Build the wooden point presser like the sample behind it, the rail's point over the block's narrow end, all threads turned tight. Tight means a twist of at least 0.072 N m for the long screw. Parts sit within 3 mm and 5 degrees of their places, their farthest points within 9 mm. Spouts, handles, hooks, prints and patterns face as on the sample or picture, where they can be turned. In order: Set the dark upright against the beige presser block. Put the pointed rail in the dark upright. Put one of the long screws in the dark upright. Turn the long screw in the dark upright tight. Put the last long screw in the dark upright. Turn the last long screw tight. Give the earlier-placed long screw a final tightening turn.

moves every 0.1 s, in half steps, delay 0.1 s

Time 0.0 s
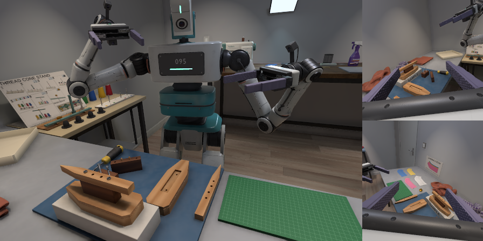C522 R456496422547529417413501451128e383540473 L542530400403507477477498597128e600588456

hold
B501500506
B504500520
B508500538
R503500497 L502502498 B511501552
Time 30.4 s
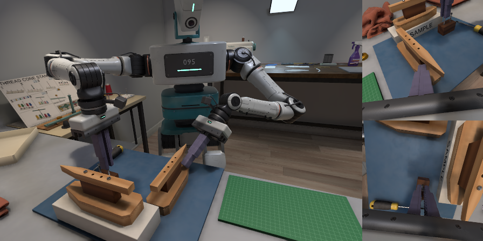C522 R444581373499600500459500409008e395512430 L501590382437561452440500580000e611569439

R502448498500496500500 L502522500
R507442495500490500500 L504528501
R516446493502480500500e516472491
R525456491502466500500 L503530503
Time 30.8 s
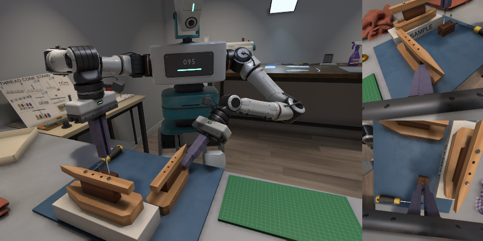C522 R445570373500600499463499407008e396508430 L501590381436559451440501580000e612570440

R538470486500450500500
R547480484500438500500
R553488481500430500500
R558494480500426500500 L506530501
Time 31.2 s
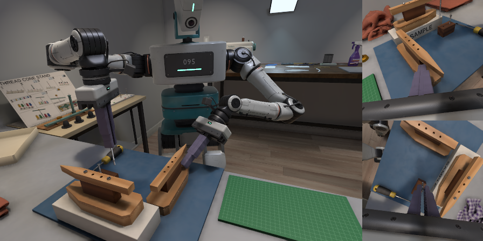C522 R452562371499600500498500400008e402504425 L500590382436559451440501580000e612570440

R560496480500424500500
R557496482500422500500
R558494480500422500500
R558494480500422500500e548492476
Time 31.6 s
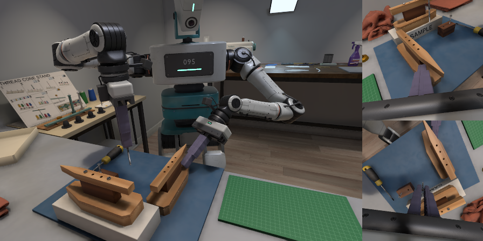C522 R467560367499600500559500419008e414504417 L501590382436559451440501580000e612570440

R560496480500422500500
R558496480500422498500
R555498482500426498500
R551500483500432500500
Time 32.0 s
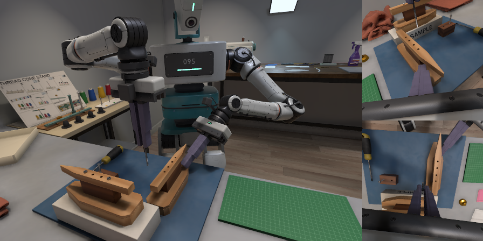C522 R478559363500600500591500459008e423503413 L501590382436559451440501580000e612570440

R540502486498444500500
R531504488498458500500
R518506492500474500500
R510506494500486500500
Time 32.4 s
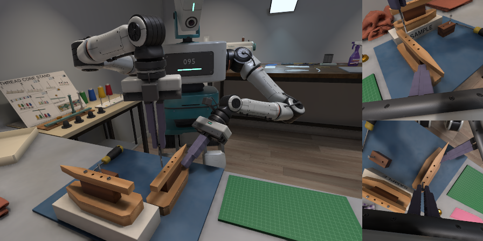C522 R488559360500600499600500503008e433504410 L501590382436559451440501580000e612570440

R505506497
R500506498
hold
hold
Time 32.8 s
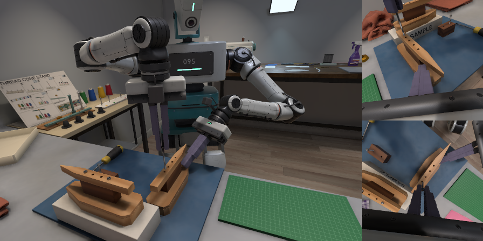C522 R489560360500600499600500507008e433505410 L501590382436559451440501580000e612570440

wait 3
R501502496
hold
hold
R498502498
hold
hold
R498506498502498500500
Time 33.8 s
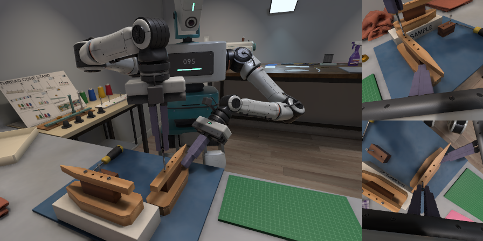C522 R489560360500600499600500507008e433505410 L501590382436559451440501580000e612570440

R497510497
R497512497502500500500
R498510498
R498512498
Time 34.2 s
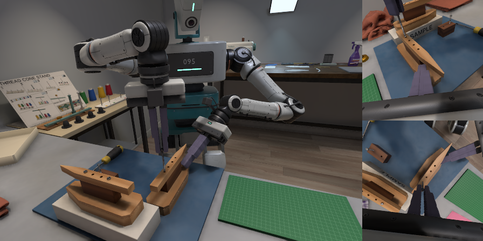C522 R488562360500600500600500508008e433506409 L501590381436559451440501580000e612570440

R500512498
R500512498
R500514498
R498514498
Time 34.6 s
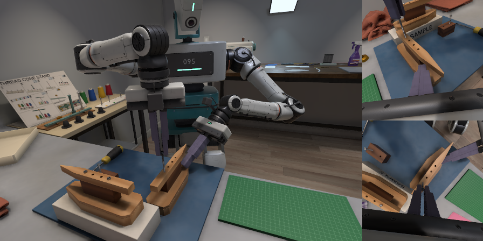C522 R488564360500600500600500508008e433507409 L501590382436559451440501580000e612570440

R498512498
R500512498
R500514498
R500514498
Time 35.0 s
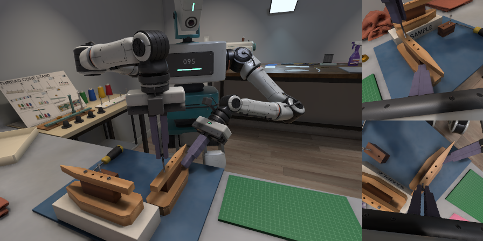C522 R488566360500600500600500508008e432508409 L501590382436559451440501580000e612570440

R498512498
R500512498
R500512498
R500514498
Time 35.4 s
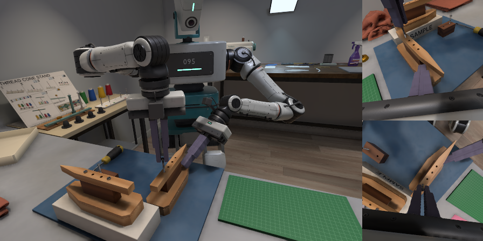C522 R488569360500600500600500507008e432509409 L501590382436559451440501580000e612570440

R500514500
R500512500
R498512498
R499512496
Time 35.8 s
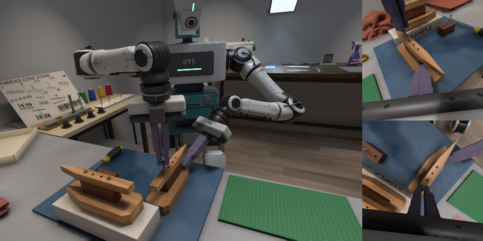C522 R488572360500600500600500508008e432511409 L501590382436559451440501580000e612570440

R500512498
R500512498
R500514498
R498514498
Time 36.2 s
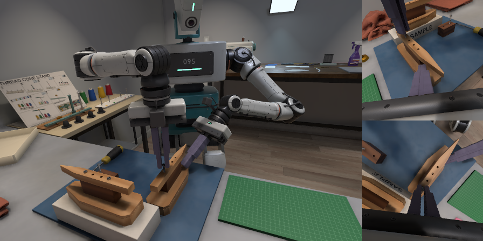C522 R488574360500600500600500508008e432511409 L501590382436559451440501580000e612570440

R498512498
R500512498
R500512498
R500514498
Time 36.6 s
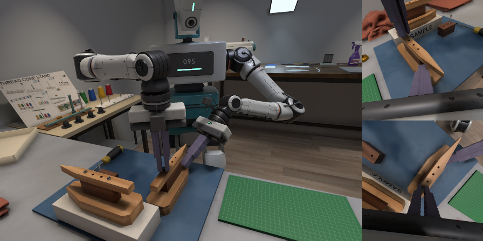C522 R488577360500600500600500507008e431513409 L501590382436559451440501580000e612570440

R500512498
R498508498
hold
hold
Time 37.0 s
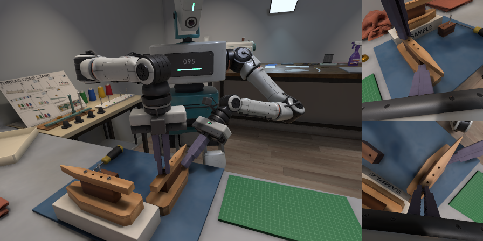C522 R488578360500600500600500508008e431514409 L501590382436559451440501580000e612570440

R500504498500548500500
R500504498500596500500
R500504498500614498500e498490502
R500504498500614498500
